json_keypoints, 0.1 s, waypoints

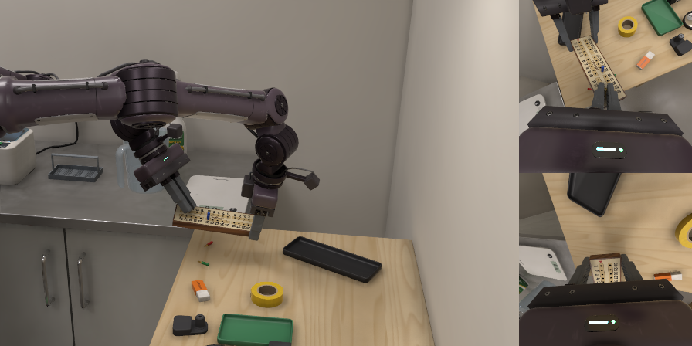R 629 -248 961, -1 30 -95, -55 -80 -24, 56. L 513 -167 997, 36 -49 -79, -89 -42 -15, 5. Camera -79 -1338 1638, 50 77 -40, 84 -54 3
{"right": {"points": [630.9, -283.3, 1075.4, 650.2, -217.4, 970.0, 608.5, -277.7, 951.7]}, "left": {"points": [469.5, -108.1, 1091.8, 501.9, -171.9, 994.7, 524.1, -161.4, 998.4]}}

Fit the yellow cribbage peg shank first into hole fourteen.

{"right": {"points": [631.2, -284.0, 1075.3, 645.9, -224.3, 968.0, 613.4, -272.1, 953.5]}, "left": {"points": [469.9, -109.6, 1093.1, 499.5, -173.9, 995.0, 526.9, -160.8, 999.5]}}
